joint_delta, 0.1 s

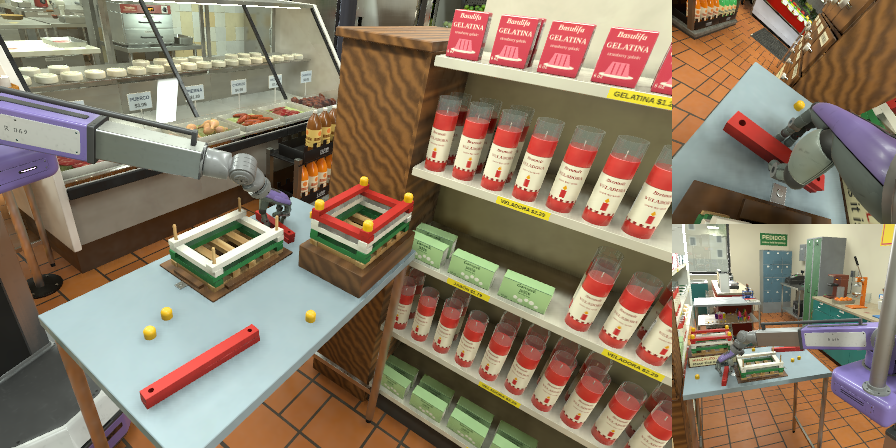R joints -30 79 218 27 -51 -48, 677 453 30, 0 0 -100, 40 91 0, 29, tips 15 25 122, 24 69 123, 6 70 123, -9 32 78, -18 32 70. Torso joints 705. Base. Camera 1211 -476 656, -29 81 -50, 92 39 9

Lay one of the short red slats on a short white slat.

R500500500500500500491t500504500i500492499m500496500r500500500l500500500 B500500500
